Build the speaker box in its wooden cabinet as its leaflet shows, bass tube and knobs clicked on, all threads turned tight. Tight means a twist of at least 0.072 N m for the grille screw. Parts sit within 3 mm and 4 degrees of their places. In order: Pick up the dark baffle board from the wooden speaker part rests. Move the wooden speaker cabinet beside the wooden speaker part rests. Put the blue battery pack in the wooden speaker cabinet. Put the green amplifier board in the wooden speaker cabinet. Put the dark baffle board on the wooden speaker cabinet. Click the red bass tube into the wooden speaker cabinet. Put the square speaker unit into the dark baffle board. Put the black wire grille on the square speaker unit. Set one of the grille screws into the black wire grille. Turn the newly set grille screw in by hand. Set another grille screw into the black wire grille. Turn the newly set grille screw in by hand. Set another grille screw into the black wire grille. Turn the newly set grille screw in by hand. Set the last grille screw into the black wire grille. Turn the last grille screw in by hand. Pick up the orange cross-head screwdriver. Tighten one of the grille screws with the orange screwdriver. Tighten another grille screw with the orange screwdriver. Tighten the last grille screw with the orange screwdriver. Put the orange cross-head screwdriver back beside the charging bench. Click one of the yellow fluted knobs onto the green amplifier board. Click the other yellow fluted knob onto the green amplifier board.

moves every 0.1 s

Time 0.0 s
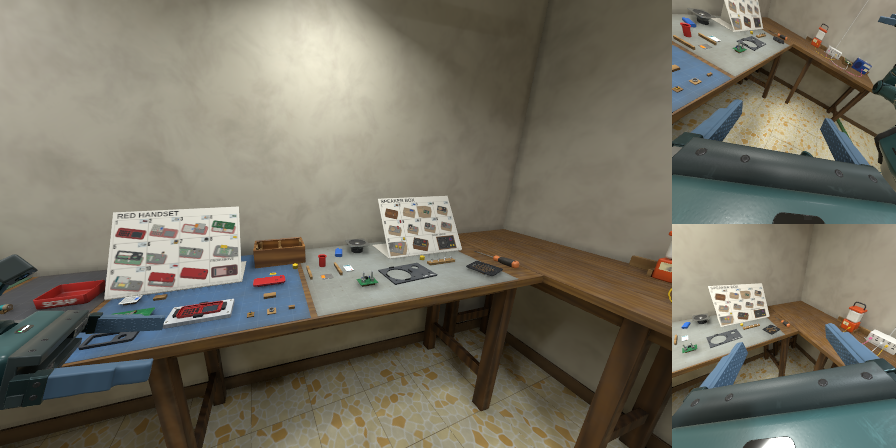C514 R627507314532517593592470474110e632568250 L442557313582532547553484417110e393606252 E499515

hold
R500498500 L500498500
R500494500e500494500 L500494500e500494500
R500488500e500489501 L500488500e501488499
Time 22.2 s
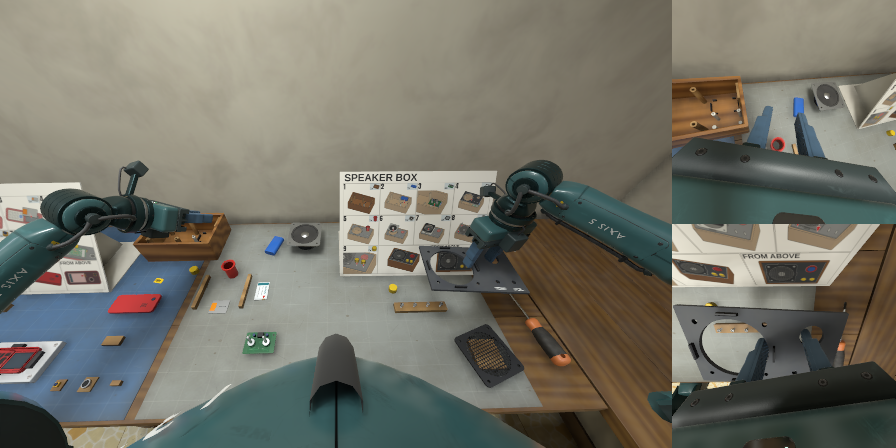C542 R584607332500600500597500525046e625559268 L420591355533565569592494462033e375574250 E500543

L500500500e485465499
Le488468500
L499500499e491471500
Le493475500
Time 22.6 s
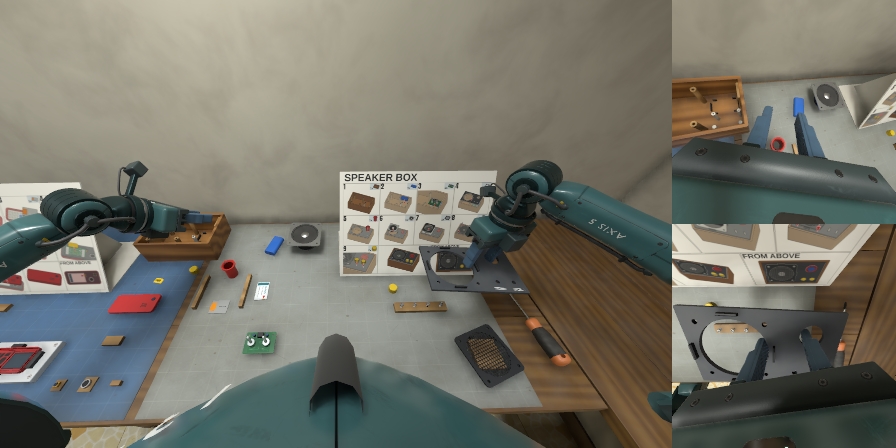C542 R584607332500600500597500525046e625560268 L420592355533565569592494462033e370560250 E500543

Le495477502
Le496482501
Le498485503
Le498488501
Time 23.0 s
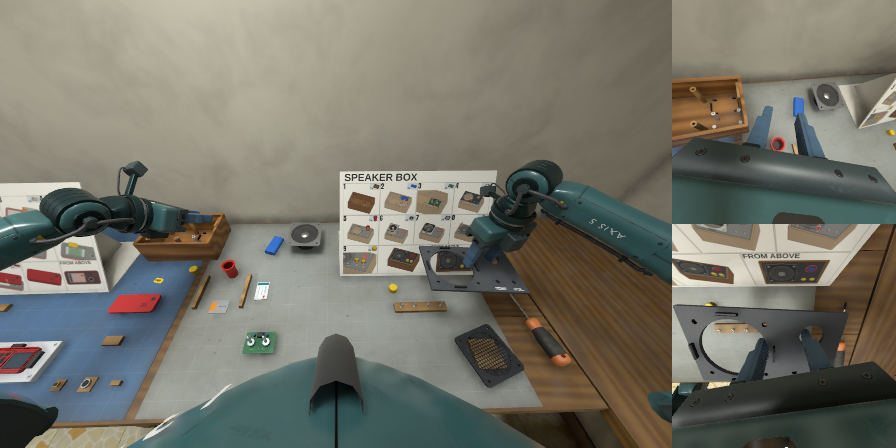C542 R584607332500600500597500525046e625559268 L420591355533565569592494461033e368552250 E500543

L499500500e499488502
L500501500499499500500e499488503
Le499490502
L500500500500500500500
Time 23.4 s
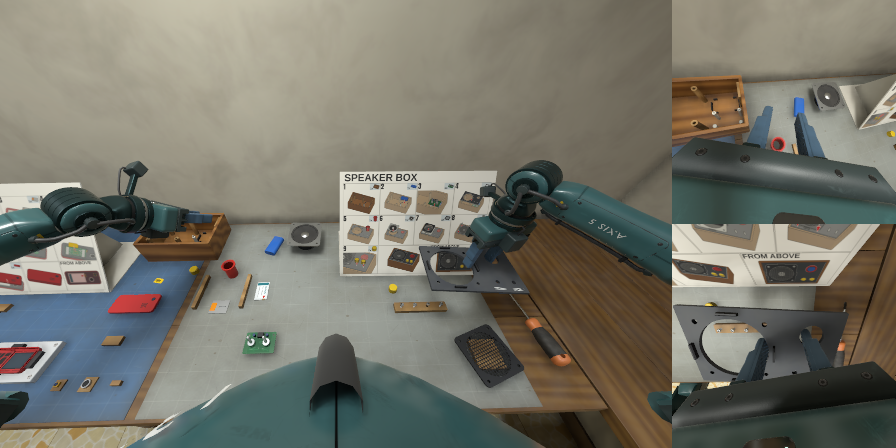C542 R584607332500600500597500525046e625559268 L420592355532565569592494462033e368548251 E500543

Le499493501
Le499490502
hold
Le499493501
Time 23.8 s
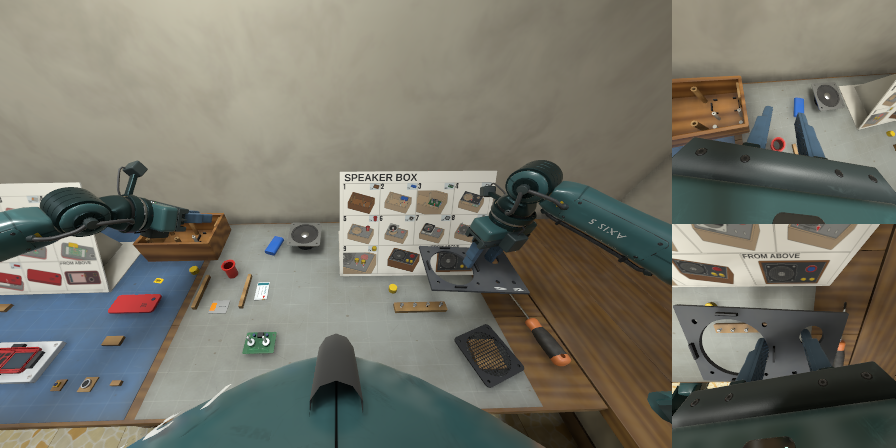C542 R584607332500600500597500525046e625559268 L420591355533565569592494462033e368545252 E500543

L500501499e499491502
Le499491502
hold
hold
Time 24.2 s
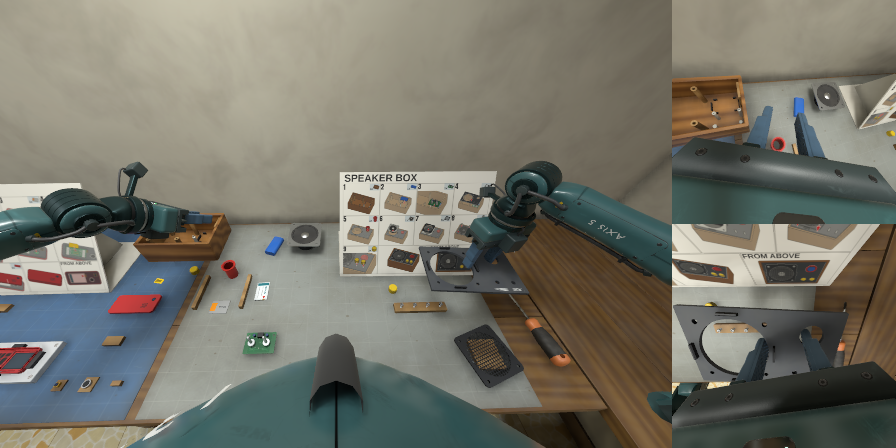C542 R584607332500600500597500525046e625559268 L420592355532565569592494462033e368542252 E500543

hold
L492512510496494502500
L484525521493487504500
L480534529491485504500
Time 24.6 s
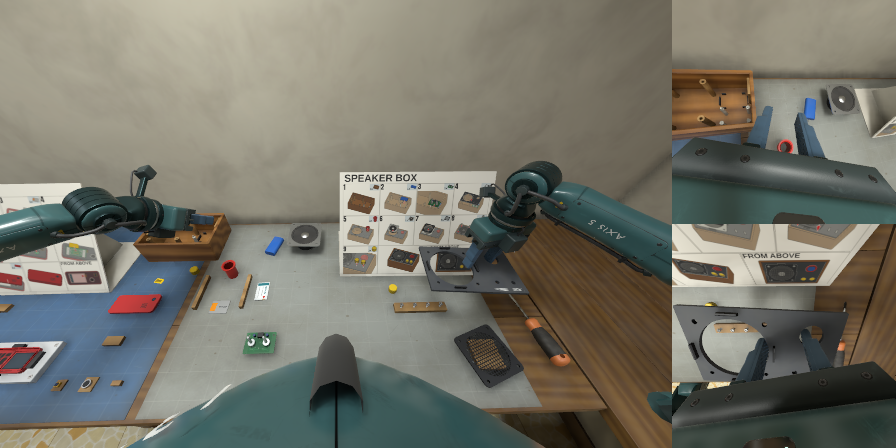C542 R584607332500600500597500525046e625559268 L416599361522571567596495473033e369543257 E500543

L478538533491485504500
L477541533491485504500
L479541531492485504500
L483537525493487503500
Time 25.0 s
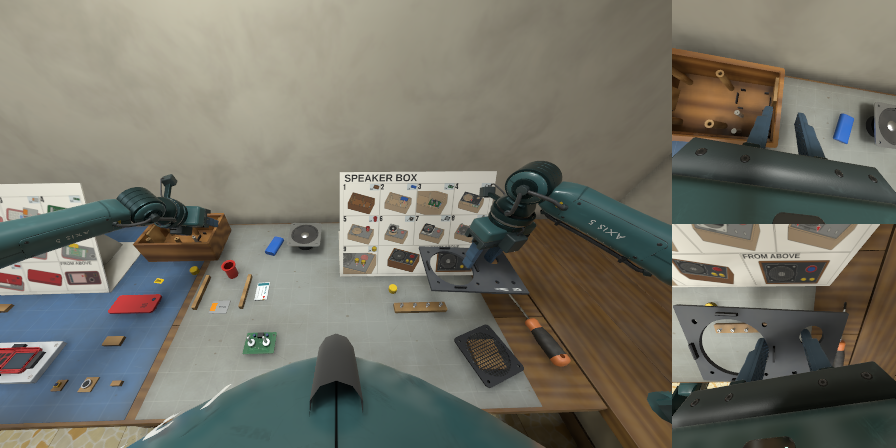C542 R584607332500600500597500525046e625559268 L407616375505579561600498495033e376548273 E500543

L489529518494490502500e517508525
L494516510497494501500
hold
hold
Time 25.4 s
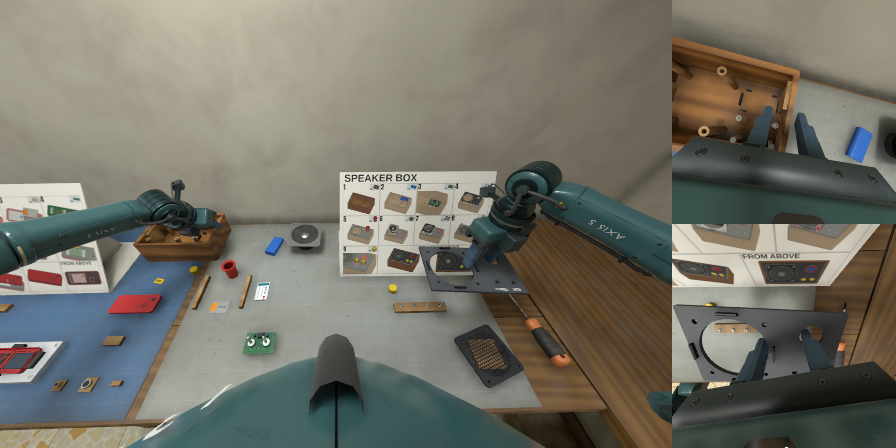C542 R584607332500600500597500525046e625559268 L405622378499582557600499502033e381551280 E500543

hold
L500500500
L500501501
L501507504
L503514508499501501500
